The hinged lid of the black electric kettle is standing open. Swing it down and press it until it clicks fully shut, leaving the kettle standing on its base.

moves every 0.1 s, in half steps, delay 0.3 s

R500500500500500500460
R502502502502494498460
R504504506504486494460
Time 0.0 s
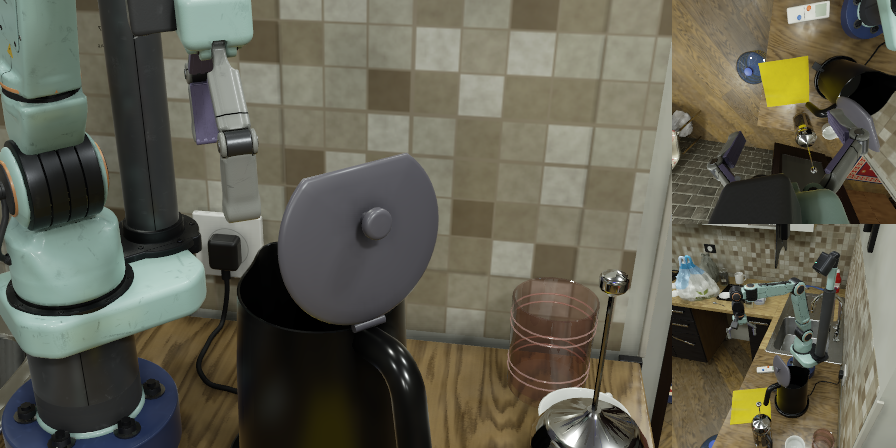C527 R486550362502600500472500596092e449510418

R506508510506476490463
R507510514508468486500
R509512518509460482500
R511514520509456480500
R511514522509456478500
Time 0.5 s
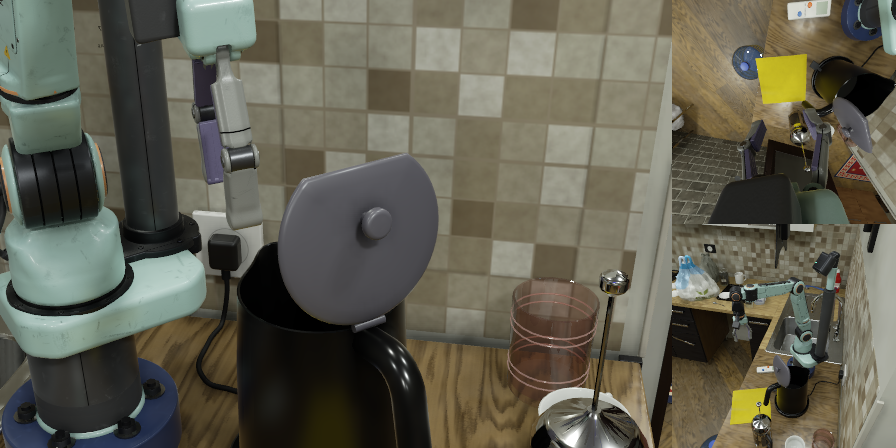C527 R487551363504600502466499594049e448510417

R511512522507454476500
R511510522507454476500
R509510522505454474500
R511512520505456474500
R509512520503456474500
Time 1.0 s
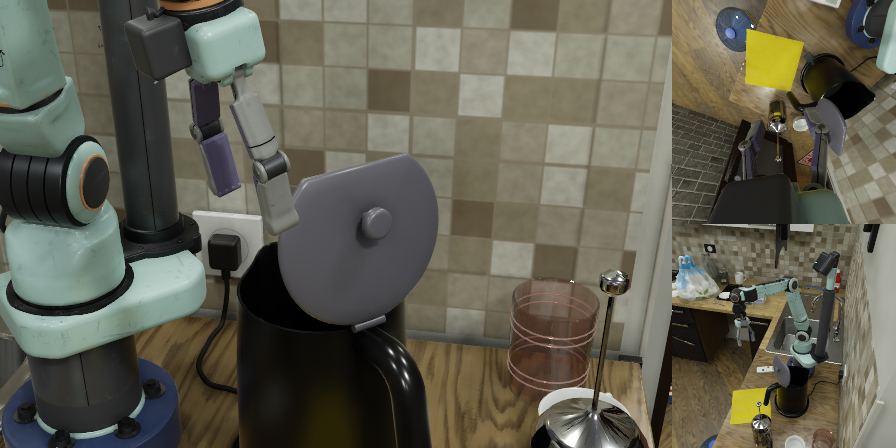C527 R489554367517598512439501579048e441511410

R511510520503456472500
R511510520501456472500
R511512520499458470500
R509512520499458470500
R509512520499460470500
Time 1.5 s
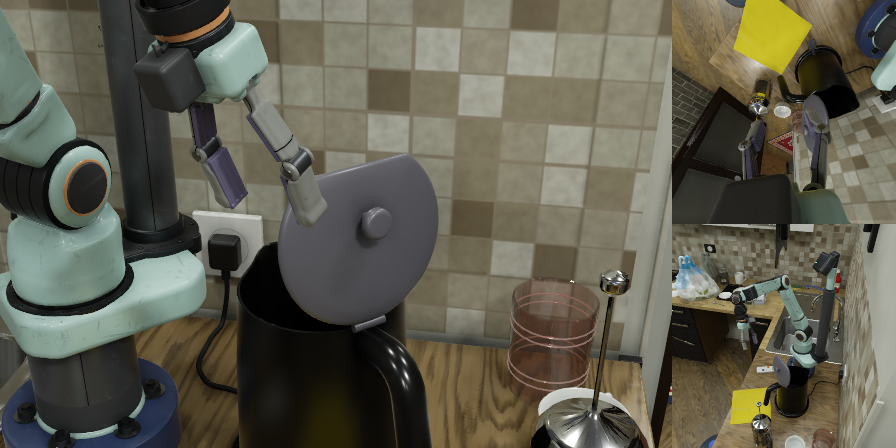C527 R491557371528593522419511557048e430515401

R511512520497460470500
R511512520495460468500
R511514520495462468500e460552453
R511514520495462466500
R511514520493464466500
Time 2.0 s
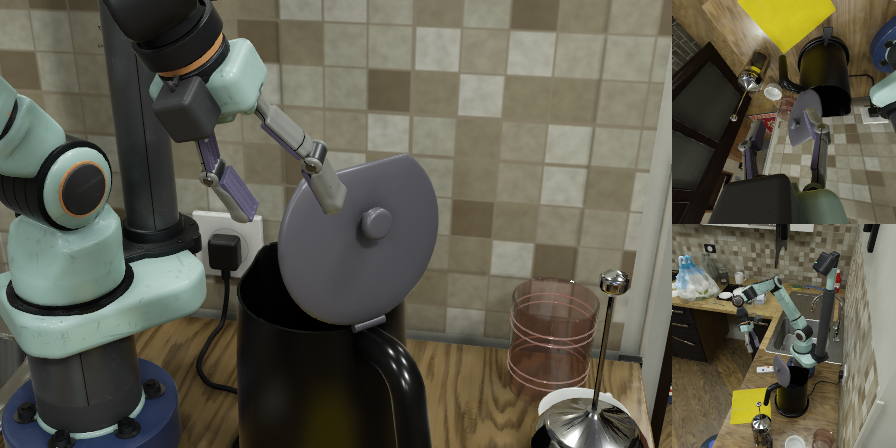C527 R493559375539587530410529533048e420523392

R511512520493464466500
R511512520491464464500
R511514520491464464500
R511514522489466464500
R511514522489468464500
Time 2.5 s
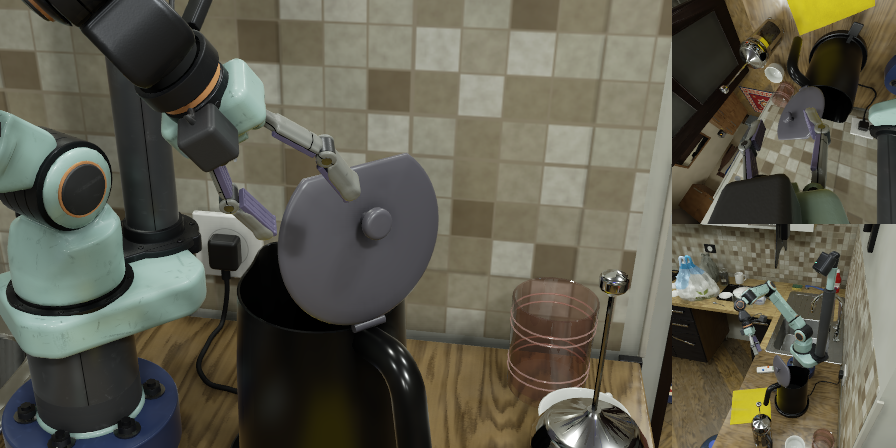C527 R495562379550578538414551508048e412533384

R511514522489468462500
R511514522487470460500
R513514522487470460500
R513516524485472459500
R513516524485472459500
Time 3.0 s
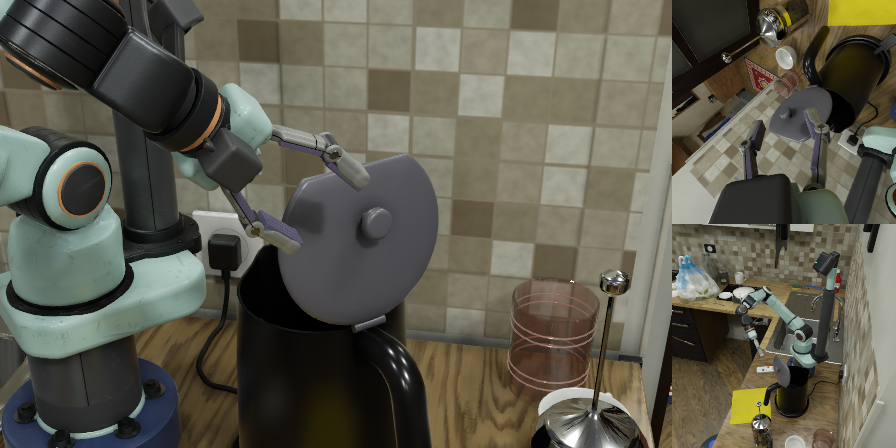C527 R497565383558567546431571485048e407543378

R511514522485476463500
R509512518489482470500
R508508512493488480500
R504504506496494488500
R502502504
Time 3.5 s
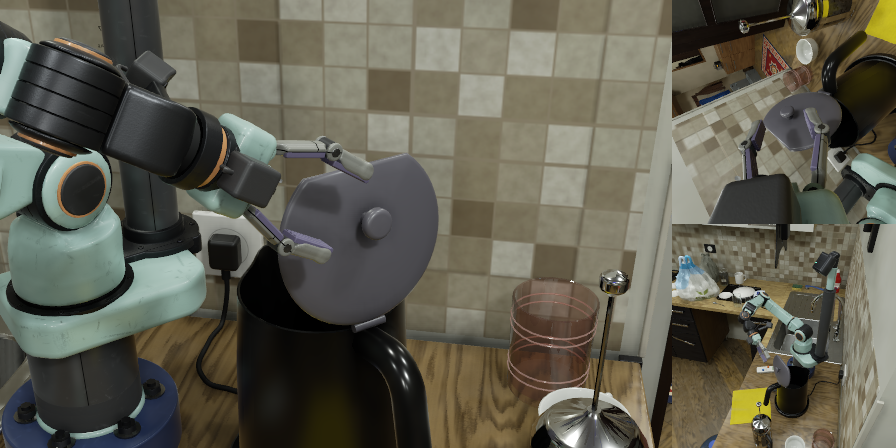C527 R500568388566555552456584467049e403553374

hold
hold
hold
R509512514500498500500
R519524531
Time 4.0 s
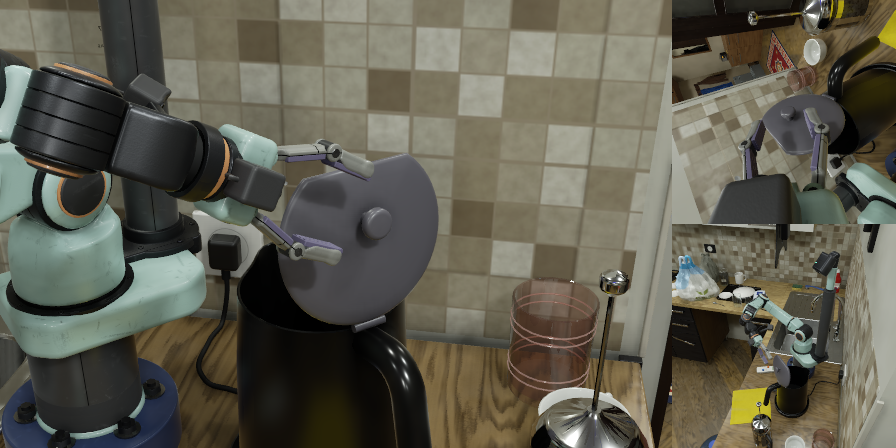C527 R501568389568551553464586463049e402556373

R528536545
R530538551
R526534545
R521524533e519512485
R513514518
hold
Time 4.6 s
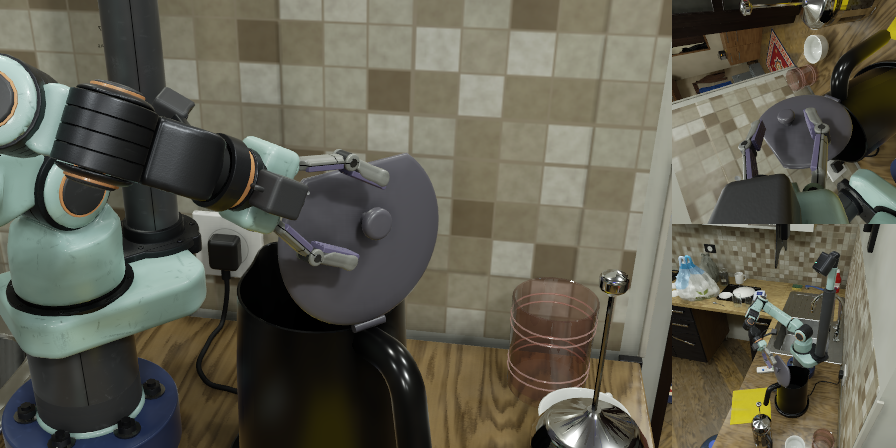C527 R503572394567551553464586463048e405558371

hold
hold
hold
R500500500500500500473
hold
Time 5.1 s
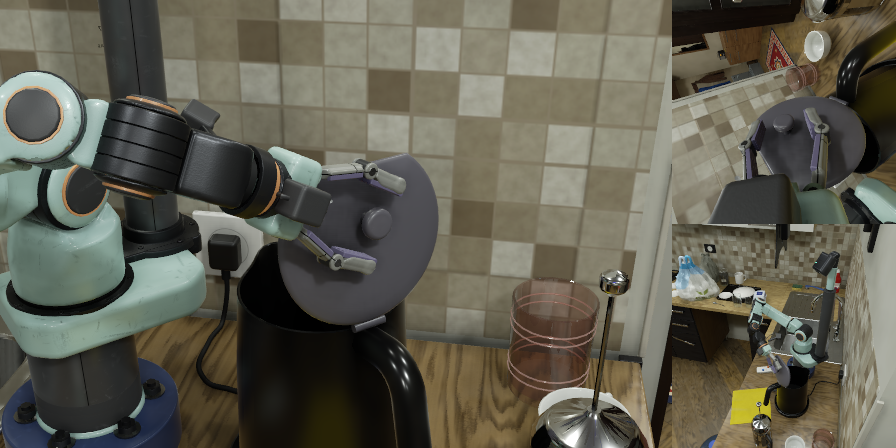C527 R507576399567551553464586463049e407560369

hold
hold
hold
hold
R498500504496496498500
R496500508492492494500
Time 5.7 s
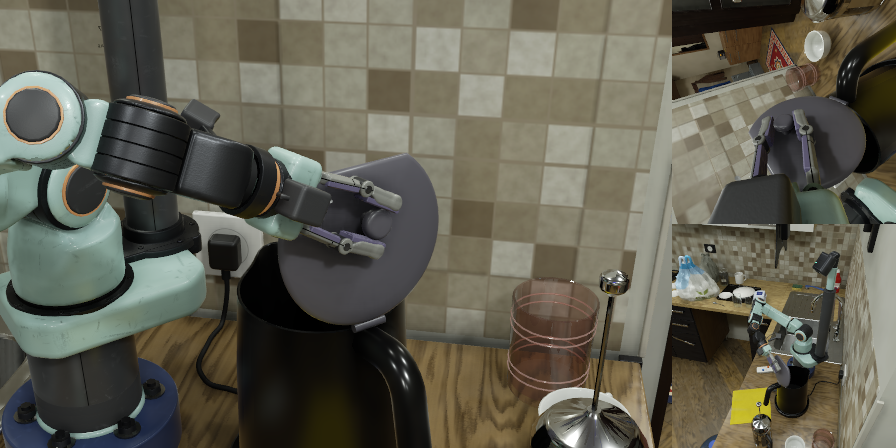C527 R507576399567551553464586463023e407560369

R492500514486486488500
R489500520483478481500
R485502523477472475500
R483504527475468473500
R483506529473468471500
R481508529473468471500
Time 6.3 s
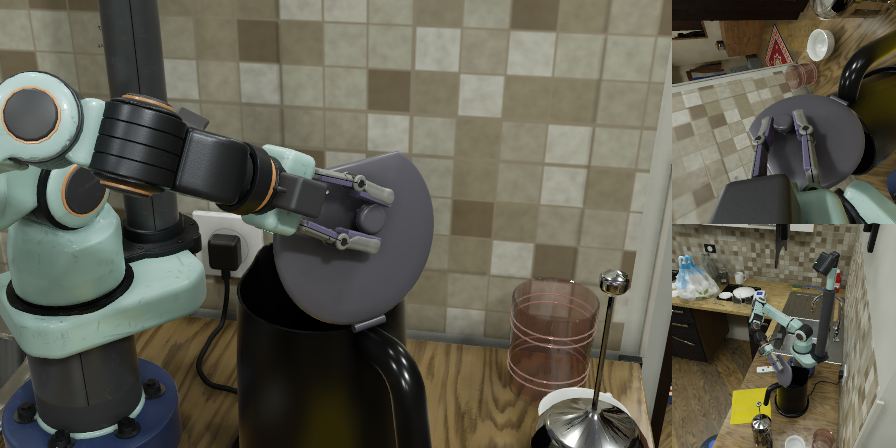C527 R506576401566550555473585454023e406560370

R481508527473468471500
R481510527473468471500e492512500
R483512525473468471500e494512500
R483514525471468471500e496510500
R483516525471466471500
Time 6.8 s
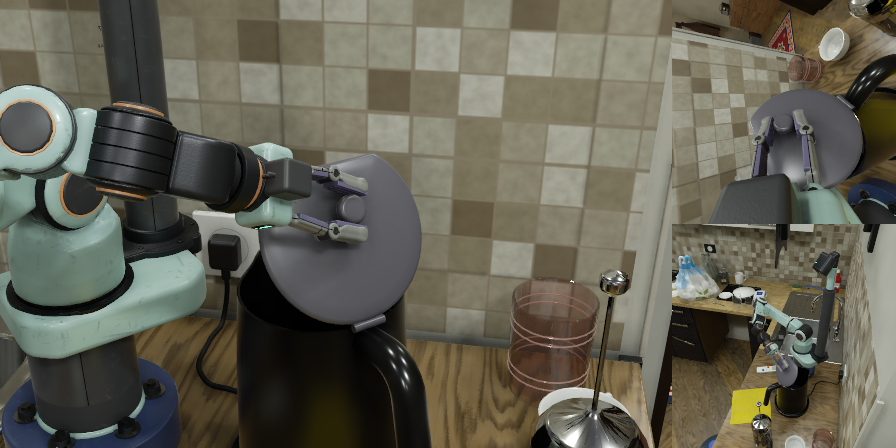C527 R502577407564548560502577437023e404561370

R485518525471466473500
R485520523473466473500
R485522523473468473500
R487524522473468471500
R487524520473468471500
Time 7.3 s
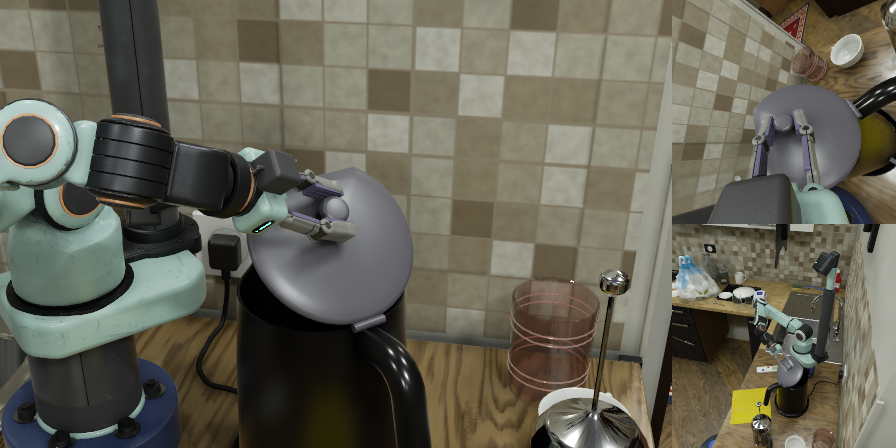C527 R499580412559548565531561427023e403563370

R487526518473468471500
R489526518473468471500
R489528516473468471500
R491528516473468471500e510504492
R492530514473468473500e512504492
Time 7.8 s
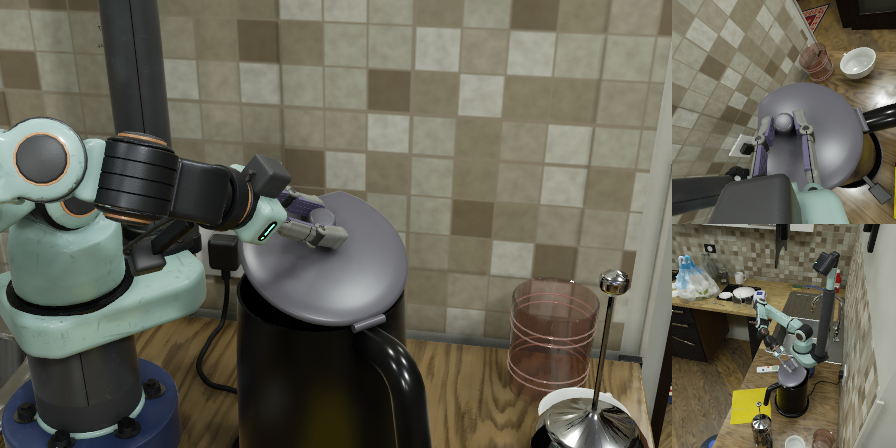C527 R497584416554549568555540427023e403563370

R492532512471466473500
R494530510475470475500
R496524508479474477500
R498520504485482483500
R498518502
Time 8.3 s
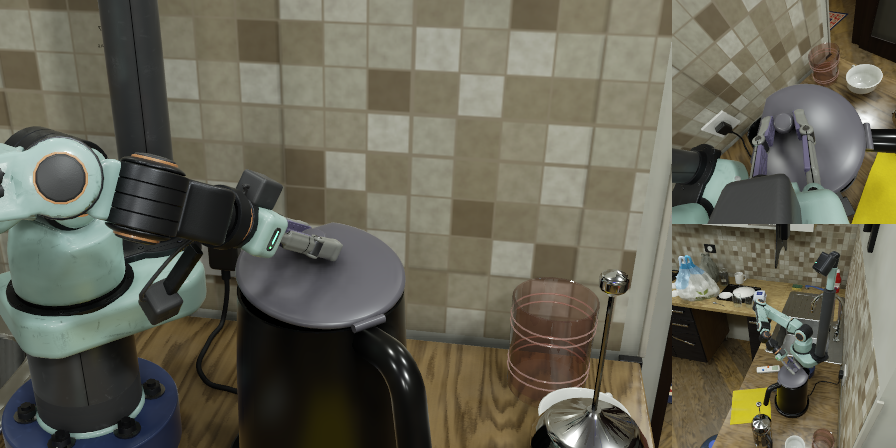C527 R495591419548553570577512437024e405563369

R498516500
hold
hold
hold
hold
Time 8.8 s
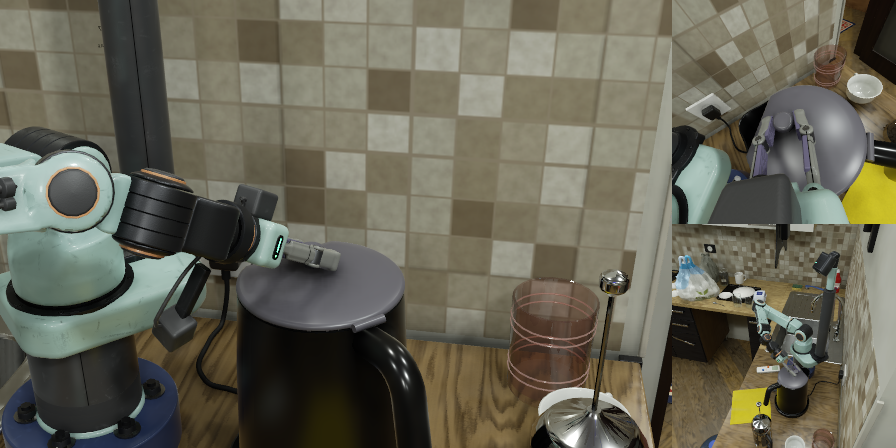C527 R494594420547554570584499445023e406563369

R500508502500500504525
hold
hold
hold
hold
hold
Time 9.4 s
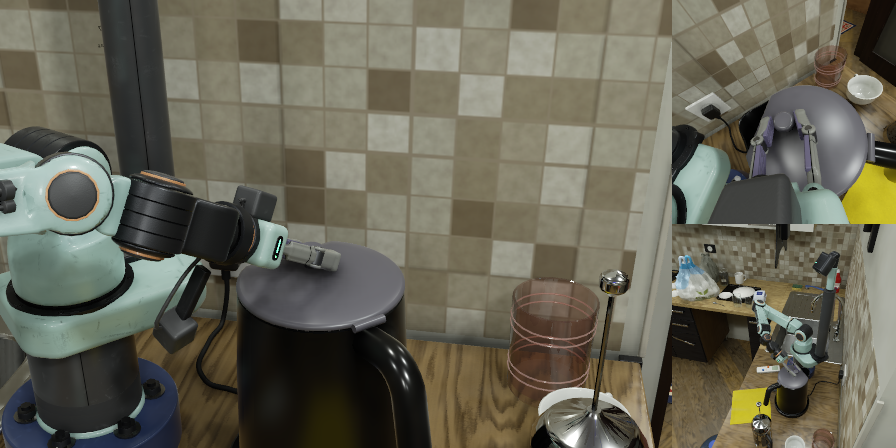C527 R494594420546554571584499446032e406564369

R496498494
R492486488
R485466477
R477438465
R472416455e461480531
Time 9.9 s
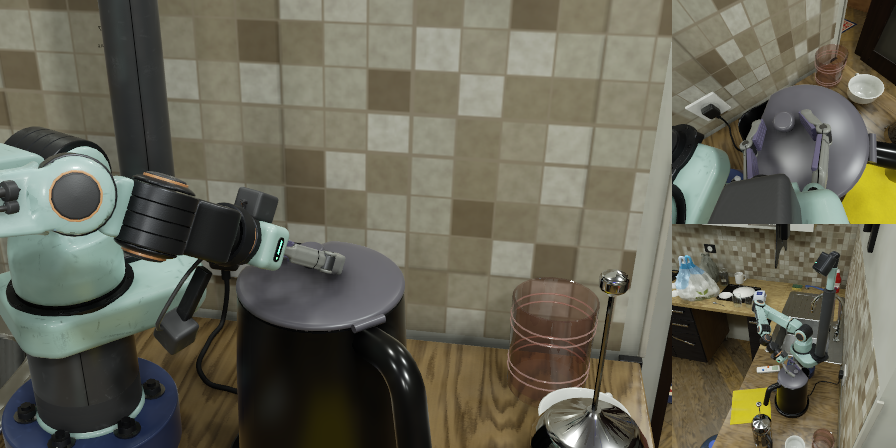C527 R494595420546554571584499446047e406564368

R468404449e463480533
R468406451e471482529
R470416457
R477438469
R487462482
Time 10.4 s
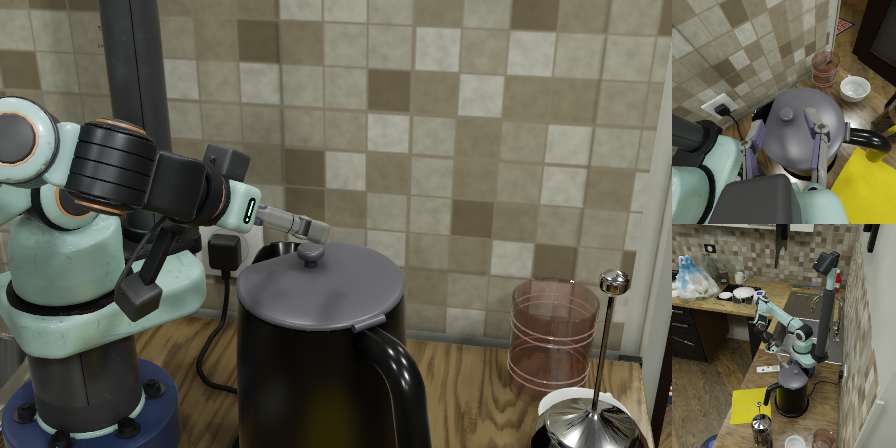C527 R490583413546554570584500445048e400560373

hold
hold
hold
hold
hold
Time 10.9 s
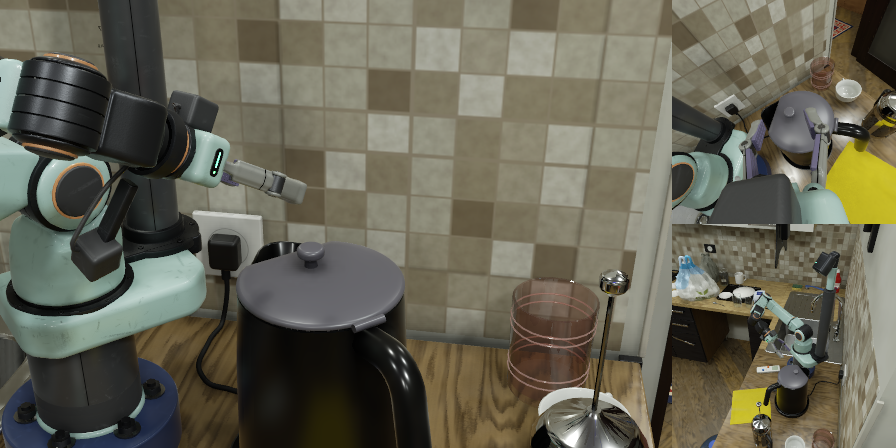C527 R486571407546554570584500445048e397557377

hold
hold
hold
hold
hold
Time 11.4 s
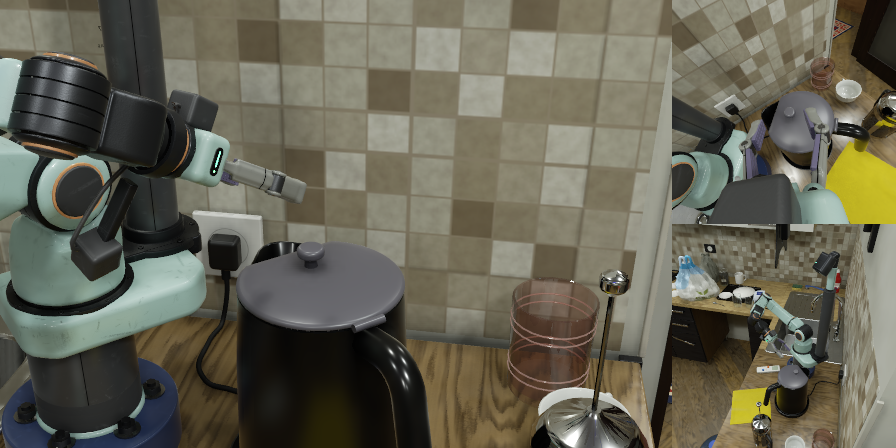C527 R486571407546554570584500445048e397557377

hold
hold
hold
hold
hold
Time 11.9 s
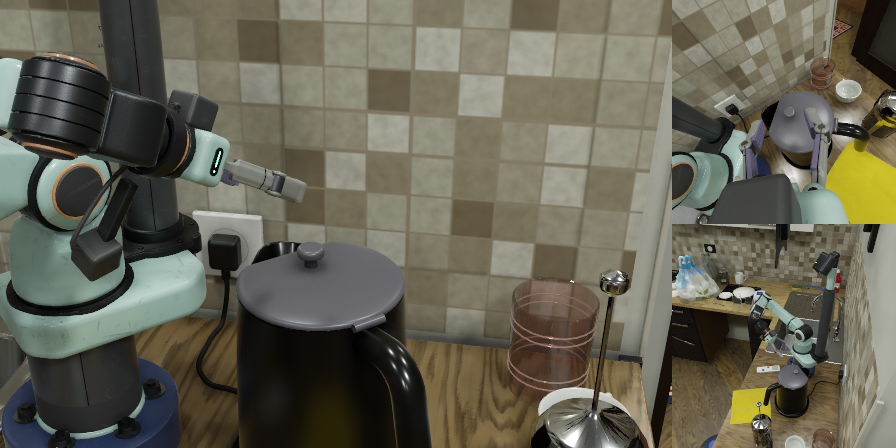C527 R486571407546554570584500445048e397557377

done
